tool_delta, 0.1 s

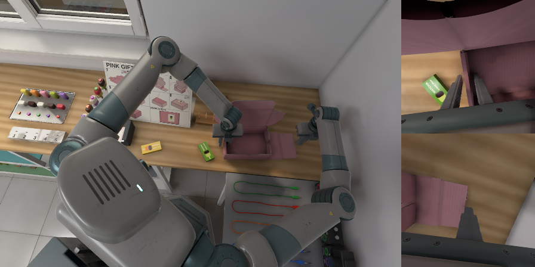R 483 1016 433, -1 100 -1, 100 1 1, 0. L 115 1026 431, 0 100 -1, 100 0 0, 30. Base. Camera 1056, 0 90 43, 100 0 0

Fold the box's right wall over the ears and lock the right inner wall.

R500509519499500500500 L500500500500500500500 B500500500
